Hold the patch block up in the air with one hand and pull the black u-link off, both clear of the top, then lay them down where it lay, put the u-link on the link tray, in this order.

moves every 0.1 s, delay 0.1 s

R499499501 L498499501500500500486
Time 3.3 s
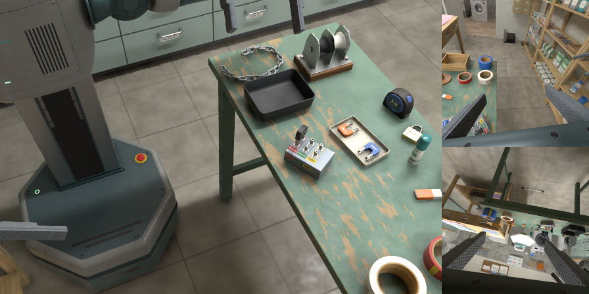C553 R443657310586546520473510596128e364697338 L520629410511555417409473470128e545656510

L501503501501499500500
L504509501502497500500
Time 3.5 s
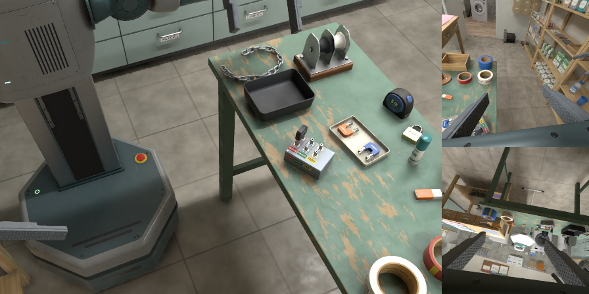C553 R443657310586546520473510596128e364697338 L520629410511555417409473469114e545656510

L511521500504494499500
L517533500507491499500
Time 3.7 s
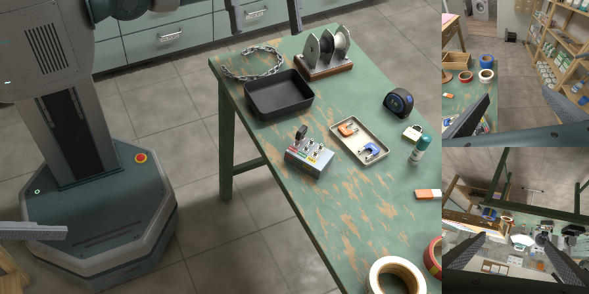C553 R443657310586546520473510596128e364697338 L521631410513556418409473468114e545657510

L524546501509488499500
L529555501511486499500
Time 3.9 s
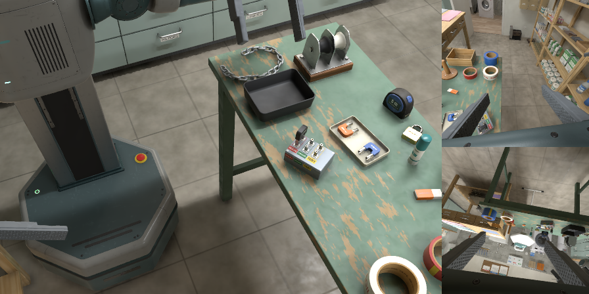C553 R443657310586546520473510596128e364697338 L524636410517559421411475462114e544659510

L532560502512484498500
L533562502513483498500
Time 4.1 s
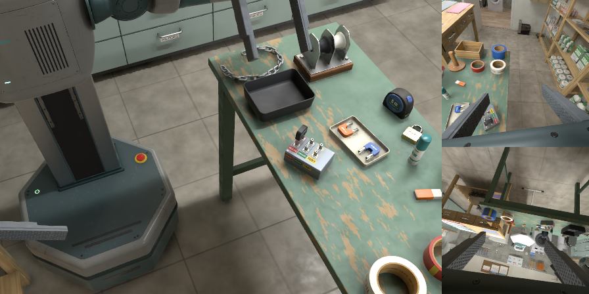C553 R443657310586546520473510596128e364697338 L529646410523564426414478454114e544662510

L533563503514483498500
L533563503514483498500
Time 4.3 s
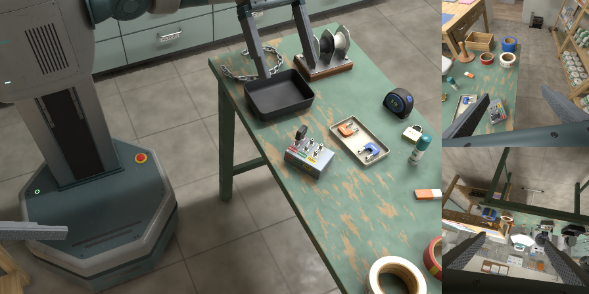C553 R443657310586546520473510596128e364697338 L535656410530568434419482445114e543666510

L533563504513483498500e497501507
L532563503513483498500
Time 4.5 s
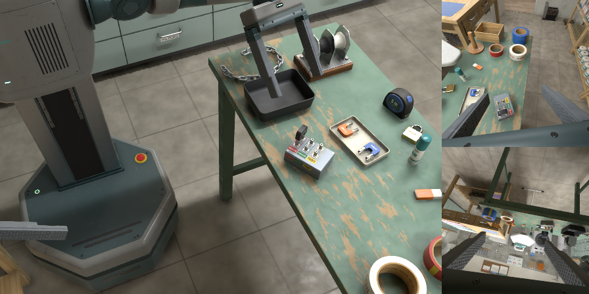C553 R443657310586546520473510596128e364697338 L541666410537573442424488436114e542667511

L528562504511485498500
L522560504509487498500
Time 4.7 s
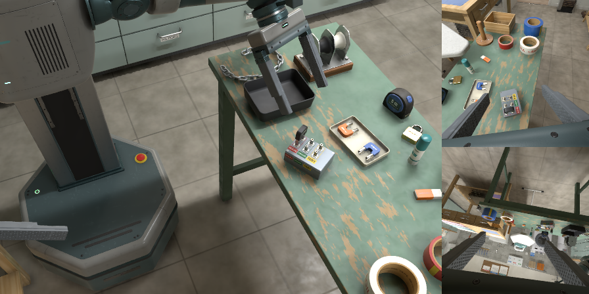C553 R443657310586546520473510596128e364697337 L546677410542576451430493429114e542667512

L514557504507491499500
L506552504
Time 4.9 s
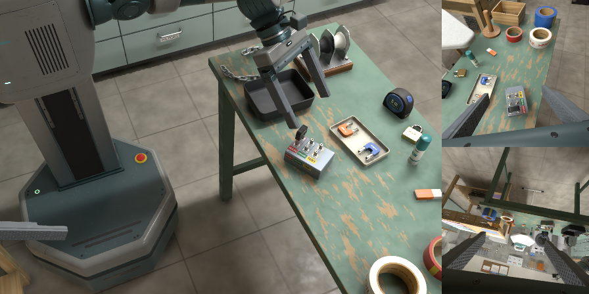C553 R443657310586546520473510596128e364697337 L550687411546578459436498424114e542667513

L501543503
L498532503
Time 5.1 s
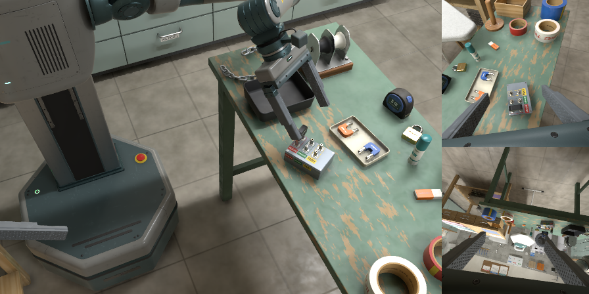C553 R443657310586546520473510596128e364697337 L551695411547579462438500422114e541668514

L498519502
L498509501
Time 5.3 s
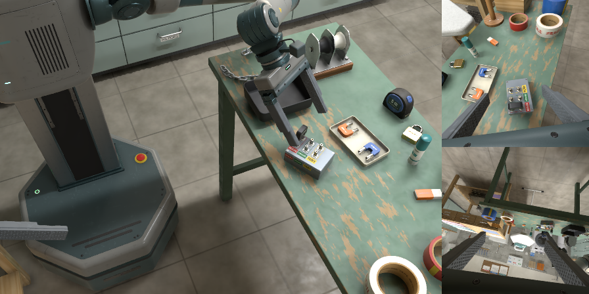C553 R443657310586546520473510596128e364697337 L551701412548579462438500422114e540671515

hold
hold
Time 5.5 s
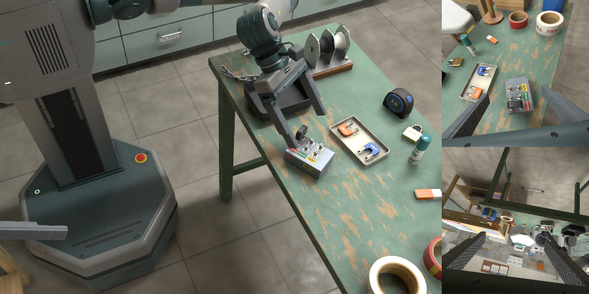C553 R443657310586546520473510596128e364697337 L551702412548579462438500422114e539673516

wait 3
L498498501
L498497501
hold
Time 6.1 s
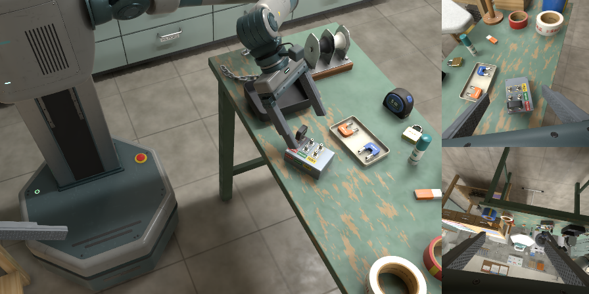C553 R443657310586546520473510596128e364697337 L551702412547579462438500422114e539673516

hold
hold
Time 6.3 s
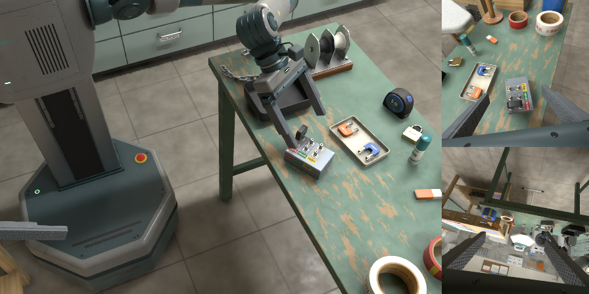C553 R443657310586546520473510596128e364697337 L551702412547579462438500422114e539673516

L499499501
L498503501
L498508501
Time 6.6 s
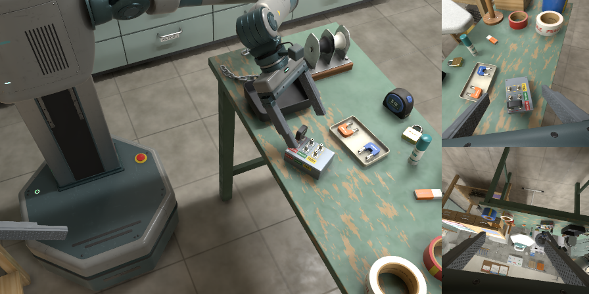C553 R443657310586546520473510596128e364697337 L551702412547579462438500422114e539673516

L497516500
L497524500500499499500
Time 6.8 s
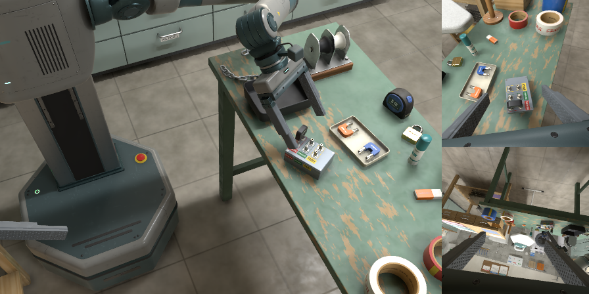C553 R443657310586546520473510596128e364697337 L550703412548579462438500422114e539673516

L497531500
L496535500
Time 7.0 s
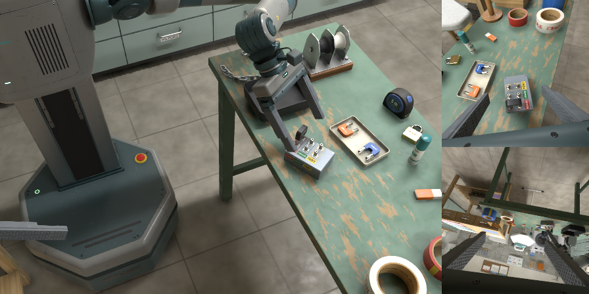C553 R443657310586546520473510596128e364697337 L550706412548579462438500422114e538674517

L497534501
L497531501
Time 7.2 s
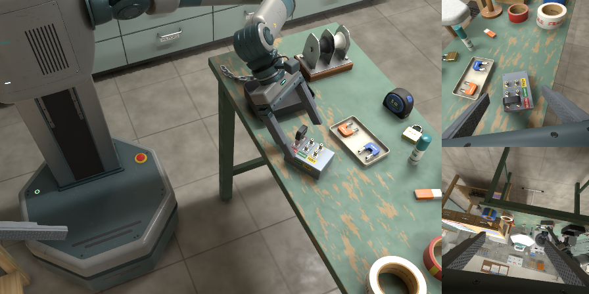C553 R443657310586546520473510596128e364697337 L550712411548579463438500421114e538675517

L497526502
L497520501
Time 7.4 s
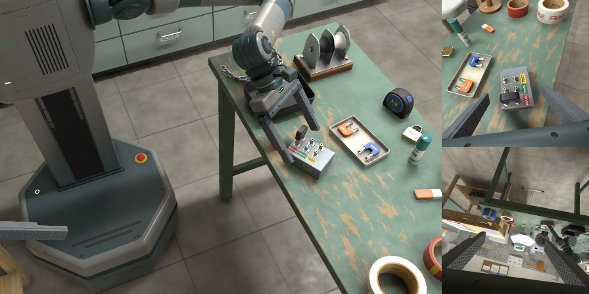C553 R443657310586546520473510596128e364697337 L550718411549579463439500421114e537677518

L497514501
L498509501
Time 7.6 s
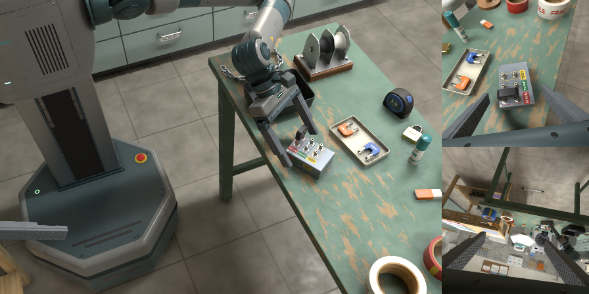C553 R443657310586546520473510596128e364697337 L549722412549579463438500421114e536679519

hold
hold
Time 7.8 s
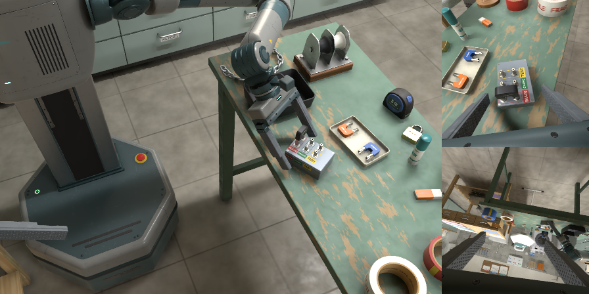C553 R443657310586546520473510596128e364697337 L549724412549579462438500421114e536679519

hold
hold
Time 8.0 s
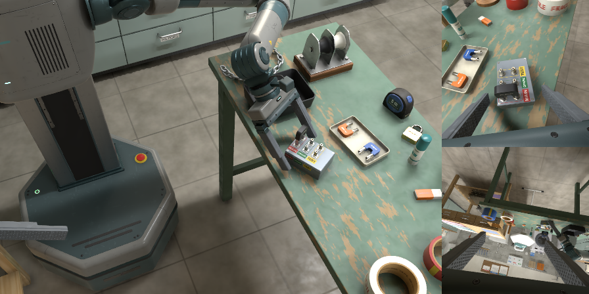C553 R443657310586546520473510596128e364697337 L549724412548579462438500421114e535680519

L499499500500500500460
L499499500500500500460
L499498500500500500460
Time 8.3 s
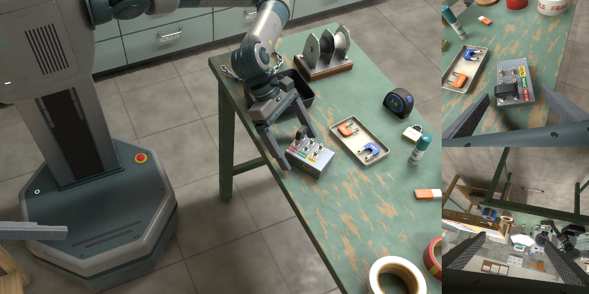C553 R443657310586546520473510596128e364697337 L549724412548579462438500421112e535680519

L499498501500500500460
L499498501500500500460
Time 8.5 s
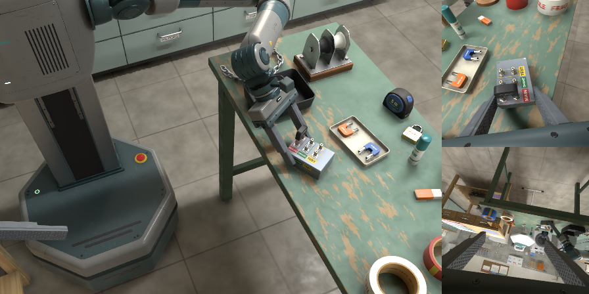C553 R443657310586546520473510596128e364697337 L549724412548579463438500421072e536679519

L499498501500500500490
L499496501500500500490
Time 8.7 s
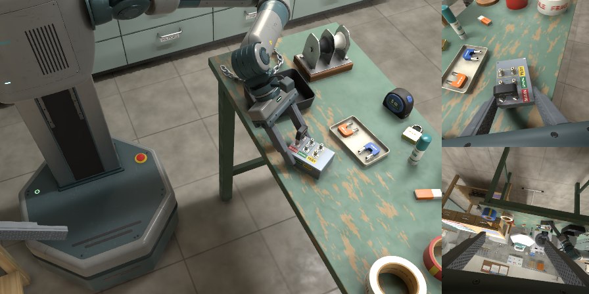C553 R443657310586546520473510596128e364697337 L549724412548579462438500421070e535680519

L499491501500500500490
L498483499500501499500
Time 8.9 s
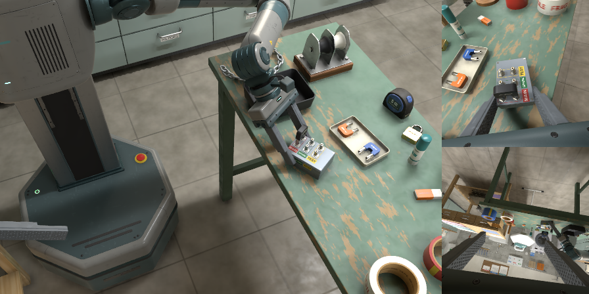C553 R443657310586546520473510596128e364697337 L549724412548579463438500421070e535679519

L496472495499503498500
L492463488499506496500
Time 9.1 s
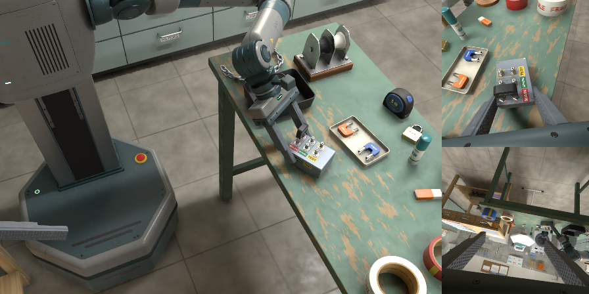C553 R443657310586546520473510596128e364697337 L549722412548579462438500422070e536679519

L487457478499512494500
R501499502498499500500e497498499 L481454465500518491500
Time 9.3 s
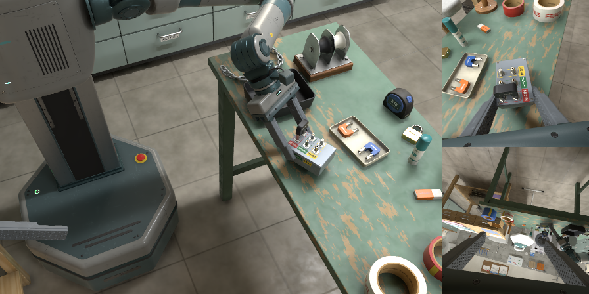C553 R443657310586546520473510596128e364697337 L548716410548578460435501424070e537676518

R507500506496496501500e493495496 L476455454500523489500
R517501513492492502500e489487490 L471459446499527487500
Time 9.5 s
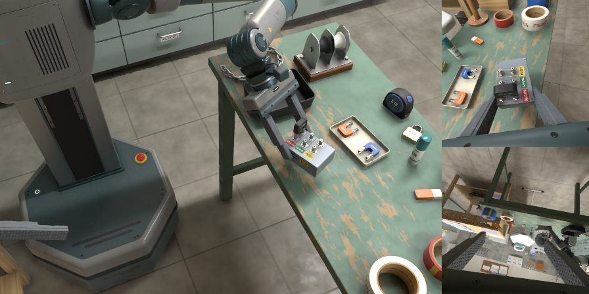C553 R444657310586547520472511595128e364697337 L545709404547576456428504431070e541670514

R529502522486487504500e487478485 L468466442499530486500
R540503530481483505460e497470484 L466474440499532486500e511406447
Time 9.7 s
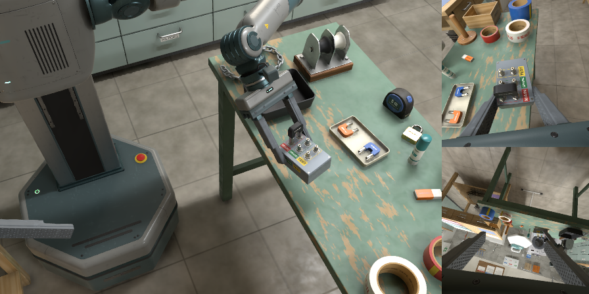C553 R447658312585549522468514594128e362696336 L541703395546573449419510442070e545655508

R549504536477479506460e515465489 L464482438499533485500e506419441
R554504539475477506460e526460492 L462489436499534486500e502438437
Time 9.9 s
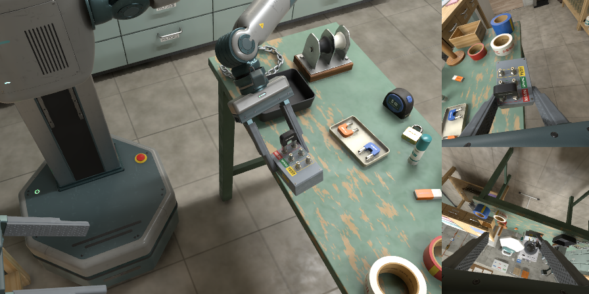C553 R454658317581554524458523588098e360691334 L535699385542569441411517457070e548638500

R557504540474475507473e534455495 L460493434499535485500e500452435
R557504540473475507500e540454500 L459496434499535485500
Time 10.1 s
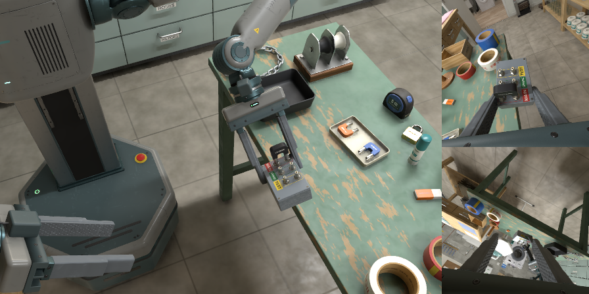C553 R463659323575561526446533578061e364685332 L530698375536566434407524474070e548626490

R557504540473475507500 L458496435498535485500
R556506539474476507500 L460496438498534486500
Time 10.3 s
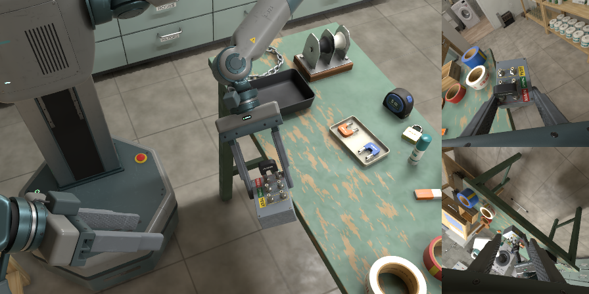C553 R472660329568568527435541564061e370678332 L523697364528563428406532492070e548619479

R554510537476478506500 L462496442498532487500
R549516531481483505500 L468497452499527489500
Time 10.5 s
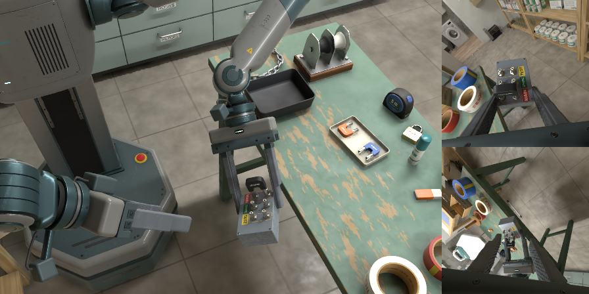C553 R481661335562574526425546548061e378671333 L517697354518561423409539509070e547615470

R542522525486488503500 L475497463499520491500
R532523518491493502500 L484496476499513494500
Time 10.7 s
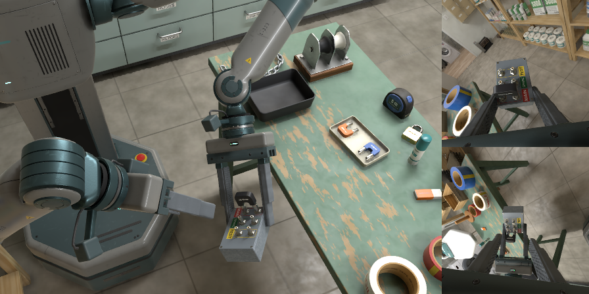C553 R490664340557579524419547536061e385666336 L512697346510560421414545523070e545611461

R522521513 L491497488
R513514508
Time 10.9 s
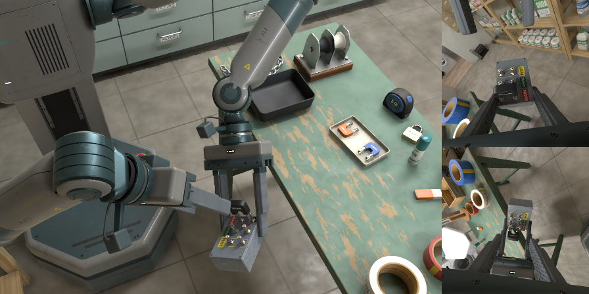C553 R495668342555581522417548530061e390665339 L509697342506560420417548529070e543609456

R505508504 L498497499499501499500
R501502502500500499500
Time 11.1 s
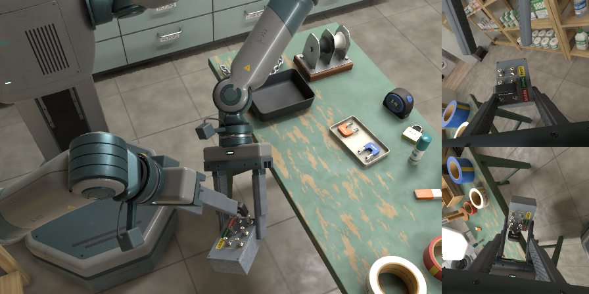C553 R497671343555581522417548529061e392666340 L509697342506559420417548530070e543609456

L499498500
L499498501499500500500
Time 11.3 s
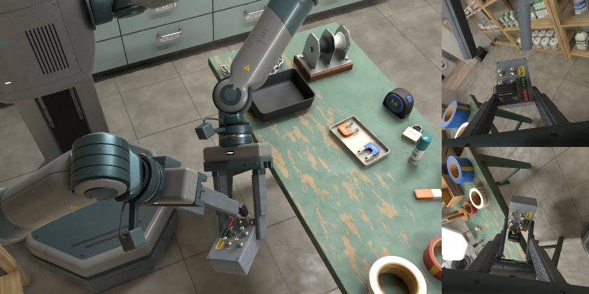C553 R498672343555581522417548529061e392666340 L509697342506559420418549530070e543609455

hold
hold
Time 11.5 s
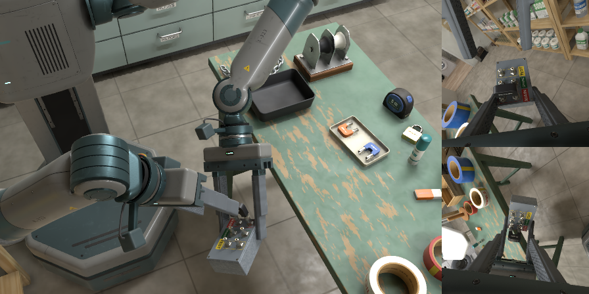C553 R498671343555581522418549529061e392667340 L509697341506559419418549530070e543609455

hold
hold
R498498501
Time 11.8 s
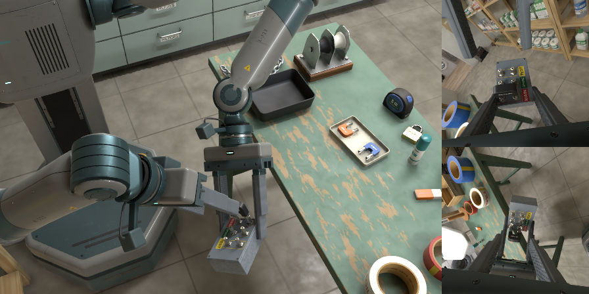C553 R498671343555580522418549529061e392667340 L509697342506559419418549530070e543609456

R497498501
hold
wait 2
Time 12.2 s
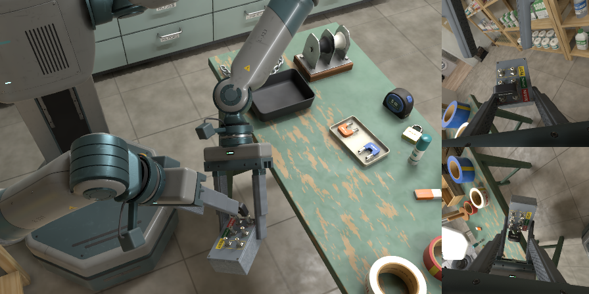C553 R497671344555581522418549529061e392667340 L509697342506559419418549530070e543609456

R500501502
R503505503
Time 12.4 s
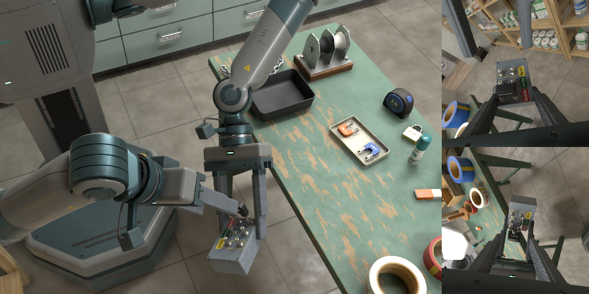C553 R497671344555580522418549529061e392667340 L509697342506559419418549530070e543609456

R508511506
R512517507
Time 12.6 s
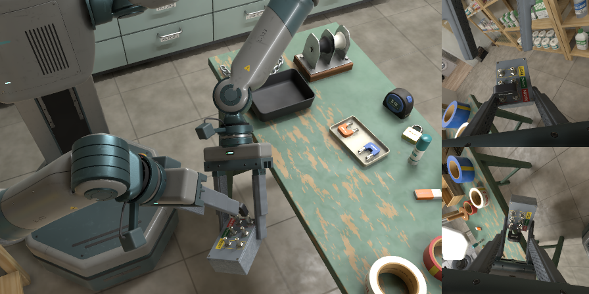C553 R498672344555580522418549529061e392667340 L509697342506559419418549530070e543609456

R515521509501500500500
R515522508
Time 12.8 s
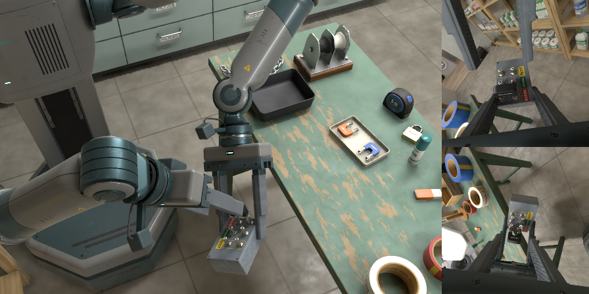C553 R500675345555581522417548529061e393668341 L509697342506559419418549530070e543609456

R513519507
R511516506
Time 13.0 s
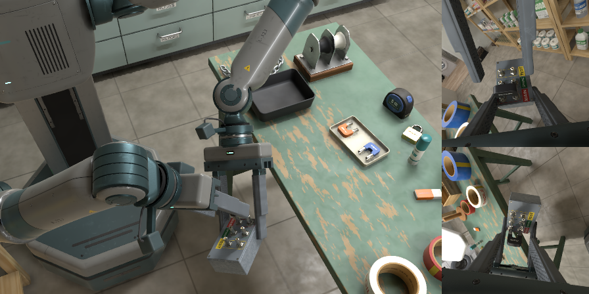C553 R503679346555580523417548530061e395670343 L509697342506559419418549530070e543609456

R507511505
R504507503
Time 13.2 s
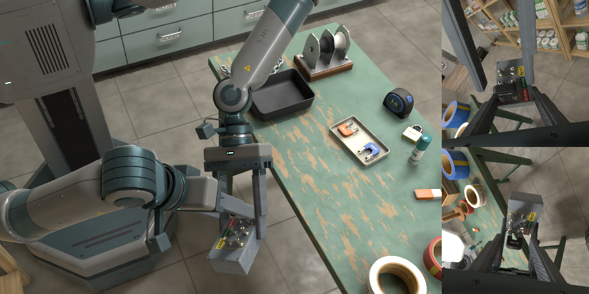C553 R505682347555580523417548530061e396671344 L509697342506559419418549530070e543609456

hold
R500501501
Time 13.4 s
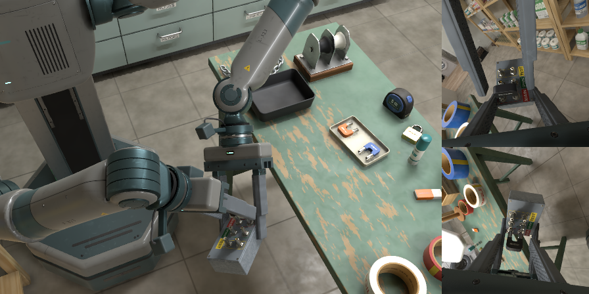C553 R506683347555580523417548530061e397672345 L509697342506559419418549530070e543609456

hold
hold
